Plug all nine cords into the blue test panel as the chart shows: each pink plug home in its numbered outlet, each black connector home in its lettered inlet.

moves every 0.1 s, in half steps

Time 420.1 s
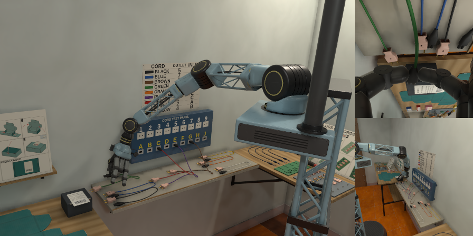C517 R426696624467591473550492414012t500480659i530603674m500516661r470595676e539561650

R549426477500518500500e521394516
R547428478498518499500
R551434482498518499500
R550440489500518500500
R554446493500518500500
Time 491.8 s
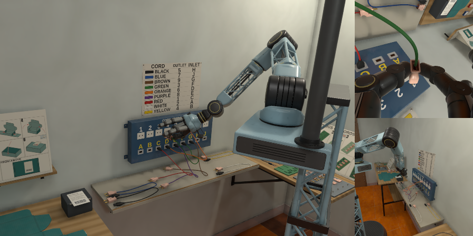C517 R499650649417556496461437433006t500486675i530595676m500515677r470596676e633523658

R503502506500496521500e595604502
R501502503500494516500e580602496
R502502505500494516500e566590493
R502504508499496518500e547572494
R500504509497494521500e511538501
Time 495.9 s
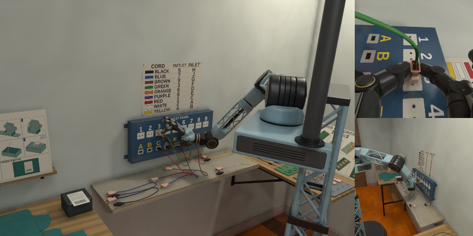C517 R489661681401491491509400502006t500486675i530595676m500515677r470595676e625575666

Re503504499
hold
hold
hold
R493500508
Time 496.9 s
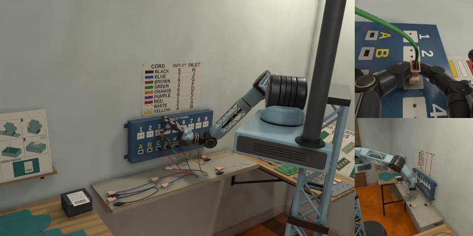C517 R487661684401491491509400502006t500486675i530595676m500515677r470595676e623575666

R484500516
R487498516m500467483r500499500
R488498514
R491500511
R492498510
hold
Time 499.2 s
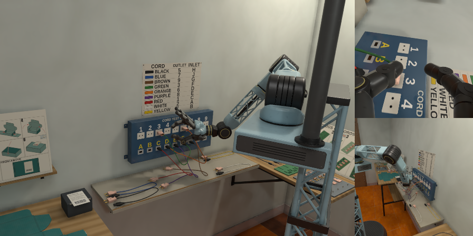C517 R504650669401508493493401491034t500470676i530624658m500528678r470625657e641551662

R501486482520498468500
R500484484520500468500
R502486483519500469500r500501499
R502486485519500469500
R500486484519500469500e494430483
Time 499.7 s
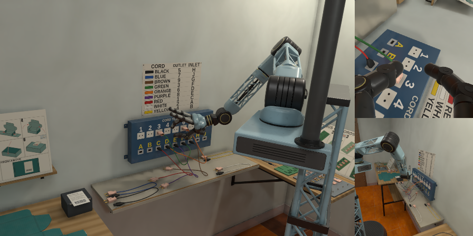C517 R505647665407537497465410473034t500470676i530625657m500528678r470623658e639529658

R499484481519500469500e485430482
R501486482519500469500r500502498
R500488484518500471500
R498490483518500471500e398390469
R498486483521500470500e379384458
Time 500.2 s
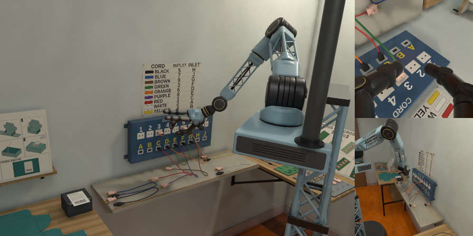C517 R505644661420560505443429459034t500470676i530625657m500528678r470623659e625506653

R498486483521502470500e373390448
R499486486518502471500e374402442
R502488488518500471500e380412436
R506488489521500470500e386420430
R518486496521496470500
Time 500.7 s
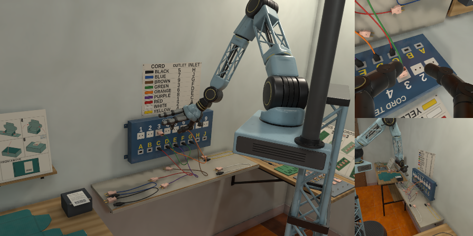C517 R506641658438576518428454448034t500470676i530625657m500528678r470623659e595481638

R536484506518490471500
R555484517517484473500
R574488527515480476500
R574490532511480481500
R561492527508484486500
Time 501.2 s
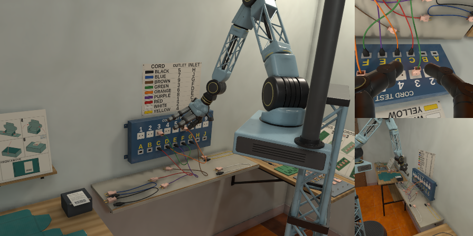C517 R522638662453585522430479432034t500470676i530625657m500528678r470623659e591470626

R539494517505490491500
hold
R502500501
hold
hold
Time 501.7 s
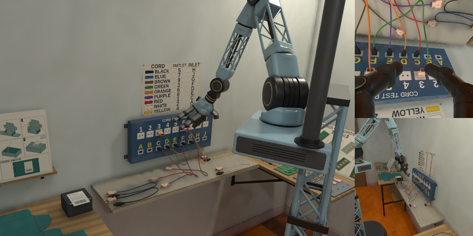C517 R527637664455587521433483428034t500470676i530625657m500528678r470623659e594469626

Rt500498500m500502501
Rt500484505m500516505
Rt500461506m500537506
Rt500446502m500548502
Rt500452496m500544496
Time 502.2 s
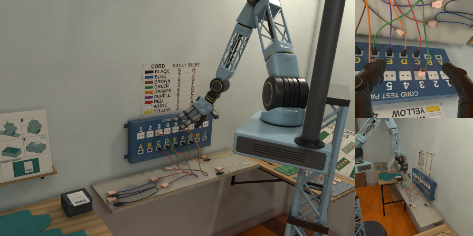C517 R527637664455587521433483428112t500432683i530625657m500567684r470623659e594469626

R500500500t500470494m500531494
Rt500483494
Rt500490496
hold
Rt500497499
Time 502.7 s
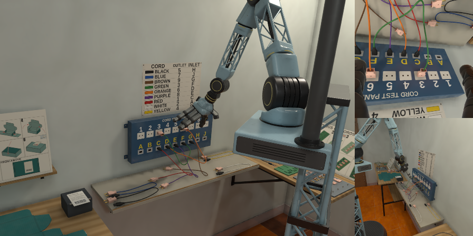C517 R527637664455587521433483428152t500408676i530625657m500590678r470623659e594469626

Rt500499500
Re489498496
Re481496494
Re479494493
Re478496490
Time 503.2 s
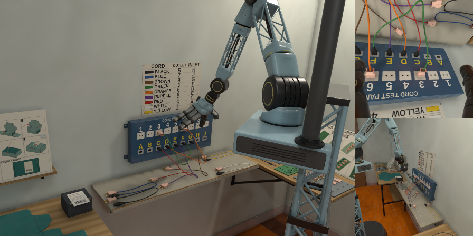C517 R527637664455587521433483428152t500407676i530625657m500590678r470623659e591468625

Re476496489
Re476496489
Re475494488
Re474496490
Re472496489
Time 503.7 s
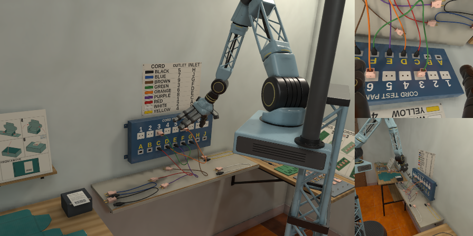C517 R527637664455587521433483428152t500407676i530625657m500590678r470623659e585467622

Re470496488
Re471498486
Re471498486
Re468498487
R498500499e467498486
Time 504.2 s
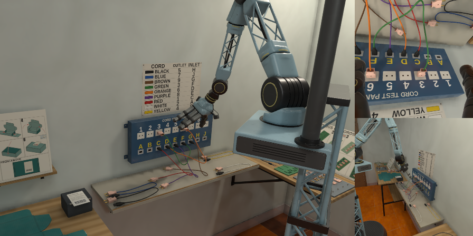C517 R527637664455587521433483428152t500407676i530625657m500590678r470623659e578466619

Re467500486
Re467500486
Re467500486
Re465500485
Re465502485
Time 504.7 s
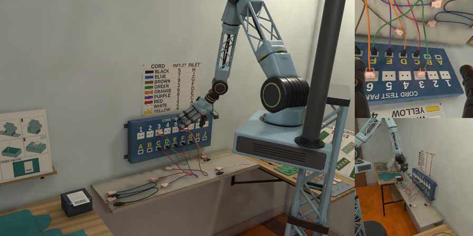C517 R527637664455587521433483428152t500407676i530625657m500590678r470623659e569466615

R506502506500496500500t500503500m500497500r500502498e477504492
R520506518500492500500t500507500m500494500
R530510528501488498500t500510500m500491500
R534510533503486499500t500511499m500490499
R533510532503486499500t500510499m500490499
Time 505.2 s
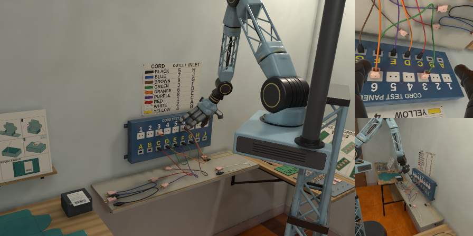C517 R533639670453587518440484422137t500419676i530625657m500579678r470622660e569469618

R532510529503486499500t500508500m500490500
R533510532502488501500t500507500m500489500
R534510533502488501500t500506500m500489500
R533510532502486501500t500507500m500488500
R531510531503486499500t500507500m500489500
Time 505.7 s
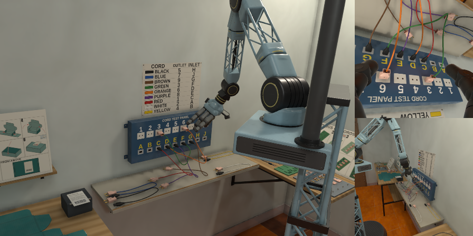C517 R542642678451586513451485414110t500429676i530625657m500562678r470622660e574473626

R533510532503486499500t500508500m500488500
R535512531501488498500t500508500m500488500
R533510532502488501500t500509500m500488499
R531510531502486501500t500509499m500488493
R534510530503486499500t500509499m500488488
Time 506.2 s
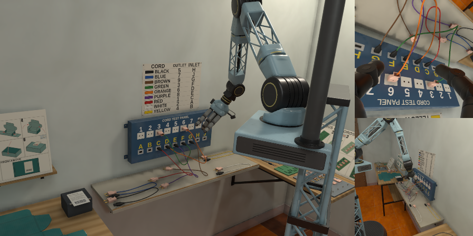C517 R551645687450586508462487408081t500440676i530625657m500543674r470622660e577479632

R533510532503486499500t500509500m500489485
R531510531502488501500t500509500m500490488
R533512532502488501500t500510498m500490493
R532512534503486499500t500511492m500490497
R530514533503486499500t500512487m500490499
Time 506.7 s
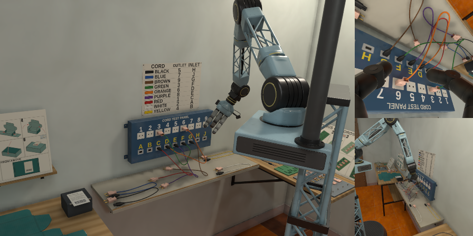C517 R560648695449586503475489404050t500454672i530625657m500528660r470622660e580485639

R526518531502488501500t500511484m500490500
R527522529502488501500t500510488m500489500
R526524531502486501500t500509493m500490500
R522528530502486501500t500507498m500495500e514536528
R517530528503488499500t500506500m500496500e514538528
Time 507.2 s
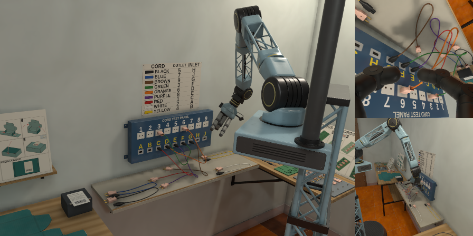C517 R566655703449586498487490401023t500469657i530625657m500515660r470622660e583495646

R515532527501490498500t500506501
R513534526500490500500t500507501
R511536526502490501500t500509500
R511538526502490501500t500511500
R512538525503490499500t500506500
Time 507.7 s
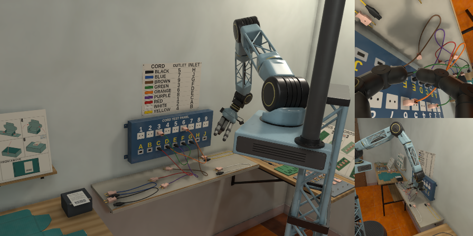C517 R570664710449586493498490401010t500480658i530625657m500513660r470622660e585507654

R511538522501490498500t500505500
R510536524500490500500t500504500
R510538524502490501500t500502498i500499501m500496498r500502498
R512538525502490501500t500501499i500500499m500499500r500503497
R510536524503490499500t500502500i500500499m500501500r500504496
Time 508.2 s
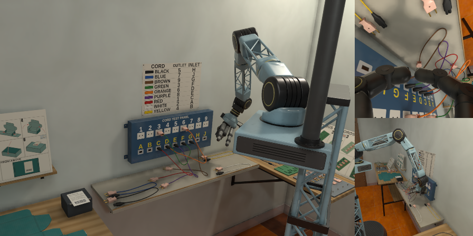C517 R573675717450586488508490401005t500483657i530624658m500511659r470621660e586520659

R510536524501490498500i500501499m500502501
R510538524500490500500
R512540525502490501500
R511540526503490499500e515554518
R509542530503492499500
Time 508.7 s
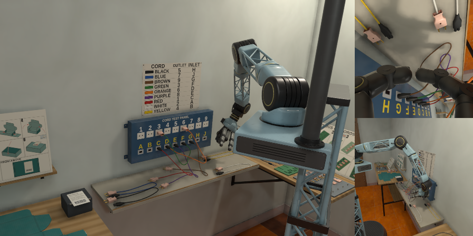C517 R575685723452586483518491402005t500485658i530625656m500513660r470621660e588534664

R505548532502492501500
R501554535502492501500
R496558541501492498500
R489562544
R483568548502500501500t500497500m500503500
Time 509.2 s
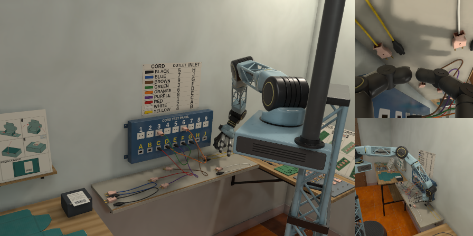C517 R574701734454586480524490404005t500485658i530625657m500513660r470622660e590557667

R479570550t500493500m500507500
R480564548t500491500m500509500
R483550539
R488534525
Rm500501500
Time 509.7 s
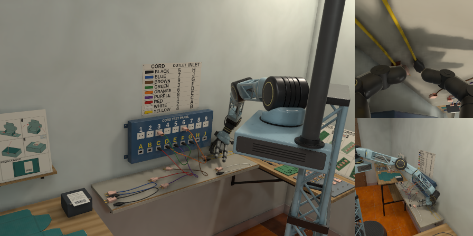C517 R570715744453586480524490404022t500476658i530625657m500522660r470622660e593584666

hold
hold
hold
R489512494499498493500t500502500m500499500r500503497
R482526488498496487500t500504499i500497503m500495498r500502498
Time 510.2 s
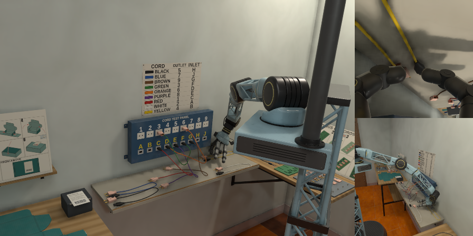C517 R569716743456587480525490404022t500476658i530625657m500521660r470621660e592585666

R482530488498496487500t500503500i500499500m500497500r500503497
R495528493t500503499i500497502m500495498r500502498
R503522490498496499500t500500501i500500499m500500501r500504496
R507514483499490502500t500500499i500503497m500498500
R509506475499486502500t500505498i500503497m500492497r500502498
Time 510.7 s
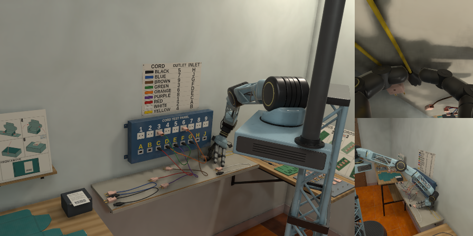C517 R569722740460589476530488405015t500479658i530619662m500517659r470620661e589591664

R509502471498484504500t500501500i500506495m500499500r500505496
R511502467495482504500t500501501i500503497m500502501r500503497
R513502468495482504500t500498501m500506502
R513502468495482504500t500494501i500504496m500508501r500505496e511502501
R509502471495484504500t500493501r500505496
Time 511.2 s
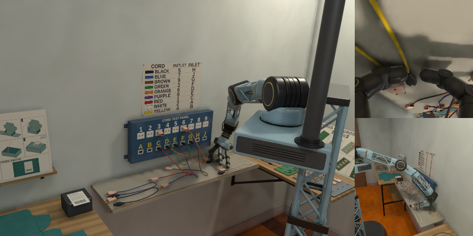C517 R572722731461586468545487412020t500477658i530623658m500520660r470620661e590589665

R507502483496490503500t500493501
Rt500495501r500504496
Rr500502498
R499502497t500497501
hold
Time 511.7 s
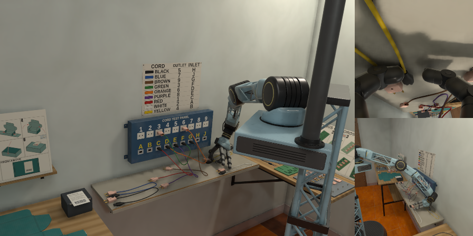C517 R572722730461586466548487413027t500473657i530625657m500523660r470625657e590588665

hold
Rt500499501
Rt500501501m500499500
R497504501t500505500m500495500
R495504504t500506500
R494504503m500495500
R494502503t500504500m500495500
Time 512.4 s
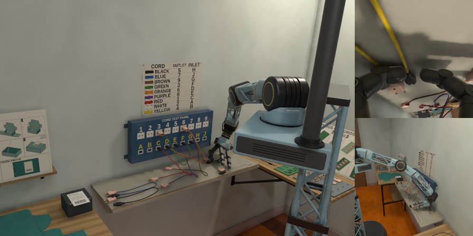C517 R571722731461586466548487413018t500477657i530625657m500518660r470625657e590590665

R495502502m500495500
R495504502t500503500m500495500
R496504503t500503500
R496502503t500504501
Rt500504501
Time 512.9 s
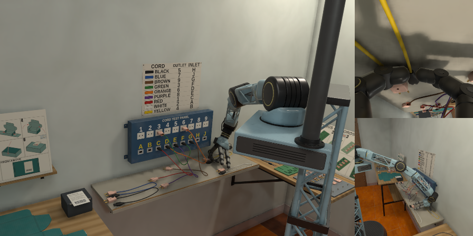C517 R570722732461586466548487413008t500482657i530625657m500513660r470625657e590592664

R498500499t500501501
R502490496498498499500t500502499i500498502m500495498r500498502
R507480492498496499500t500501500i500501500m500499500r500500499
R517482489497492501500t500502499i500499501m500498499r500499501
R526492487495488502500t500502500i500500499m500502501r500501499
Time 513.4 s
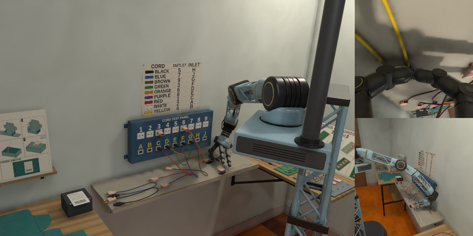C517 R572719730462585464551486415003t500484658i530625657m500510659r470624658e590588665

R531500485496486503500
R530506487498486504500i500504496
R519514490501490503500i500503497
R510520494499494502500t500498500i500503497m500503500
R503512499t500495500i500503497m500506500
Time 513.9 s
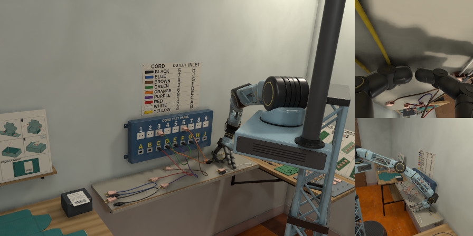C517 R578721728464584459559486421003t500485657i530620661m500512660r470625657e594594664

R501504498500500500500t500491500i500503497m500509500
Rt500488501m500509501
Rt500488501i500504496
Rt500491501i500505495m500503500
Rt500493501
